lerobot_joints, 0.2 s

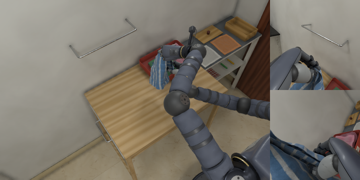R joints 46 0 -48 80 139 67 -28, 728 10 1121, 89 44 -9, 44 -90 0, 19, tips 15 29 124, 21 64 125, 4 64 126, -13 64 122, -28 66 109. L joints 121 8 -114 75 62 -77 149, 724 34 1271, 70 -26 -67, -44 -89 -10, 0, tips 10 -52 120, 22 -54 125, 4 -60 127, -11 -45 119, -28 -52 109. Torso joints 748. Base. Camera 43 551 2099, 53 -24 -81, -51 -86 -8
{"right_j1.pos": 46.0, "right_j2.pos": -0.3, "right_j3.pos": -48.4, "right_j4.pos": 80.3, "right_j5.pos": 139.2, "right_j6.pos": 66.7, "right_j7.pos": -27.9, "right_grip.pos": 20, "right_thumb_x.pos": 14.6, "right_thumb_y.pos": 29.3, "right_thumb_z.pos": 124.1, "right_index_x.pos": 20.8, "right_index_y.pos": 63.5, "right_index_z.pos": 125.3, "right_middle_x.pos": 3.8, "right_middle_y.pos": 63.8, "right_middle_z.pos": 125.6, "right_ring_x.pos": -12.6, "right_ring_y.pos": 64.3, "right_ring_z.pos": 121.6, "right_little_x.pos": -27.6, "right_little_y.pos": 66.1, "right_little_z.pos": 109.1, "left_j1.pos": 120.9, "left_j2.pos": 7.7, "left_j3.pos": -113.5, "left_j4.pos": 74.9, "left_j5.pos": 61.7, "left_j6.pos": -77.5, "left_j7.pos": 149.0, "left_grip.pos": 0, "left_thumb_x.pos": 10.4, "left_thumb_y.pos": -51.8, "left_thumb_z.pos": 120.2, "left_index_x.pos": 22.4, "left_index_y.pos": -53.7, "left_index_z.pos": 125.5, "left_middle_x.pos": 3.6, "left_middle_y.pos": -60.1, "left_middle_z.pos": 126.8, "left_ring_x.pos": -11.5, "left_ring_y.pos": -45.2, "left_ring_z.pos": 118.8, "left_little_x.pos": -27.8, "left_little_y.pos": -51.5, "left_little_z.pos": 109.4, "t1.pos": 748.2, "forward.pos": 0.0, "left.pos": 0.0, "turn_left.pos": 0.0}

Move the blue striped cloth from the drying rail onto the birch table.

{"right_j1.pos": 46.2, "right_j2.pos": -1.3, "right_j3.pos": -48.7, "right_j4.pos": 79.3, "right_j5.pos": 137.7, "right_j6.pos": 68.8, "right_j7.pos": -27.0, "right_grip.pos": 22, "right_thumb_x.pos": 14.6, "right_thumb_y.pos": 28.3, "right_thumb_z.pos": 124.1, "right_index_x.pos": 20.7, "right_index_y.pos": 64.1, "right_index_z.pos": 125.2, "right_middle_x.pos": 3.8, "right_middle_y.pos": 64.8, "right_middle_z.pos": 125.6, "right_ring_x.pos": -12.6, "right_ring_y.pos": 64.8, "right_ring_z.pos": 121.6, "right_little_x.pos": -27.6, "right_little_y.pos": 66.7, "right_little_z.pos": 109.0, "left_j1.pos": 120.9, "left_j2.pos": 7.8, "left_j3.pos": -113.5, "left_j4.pos": 74.8, "left_j5.pos": 61.8, "left_j6.pos": -77.5, "left_j7.pos": 149.0, "left_grip.pos": 0, "left_thumb_x.pos": 20.7, "left_thumb_y.pos": -82.4, "left_thumb_z.pos": 99.4, "left_index_x.pos": 19.6, "left_index_y.pos": -31.0, "left_index_z.pos": 113.9, "left_middle_x.pos": 5.0, "left_middle_y.pos": -44.5, "left_middle_z.pos": 119.4, "left_ring_x.pos": -11.5, "left_ring_y.pos": -45.2, "left_ring_z.pos": 118.8, "left_little_x.pos": -27.7, "left_little_y.pos": -51.5, "left_little_z.pos": 109.4, "t1.pos": 747.7, "forward.pos": 0.0, "left.pos": 0.0, "turn_left.pos": 0.0}
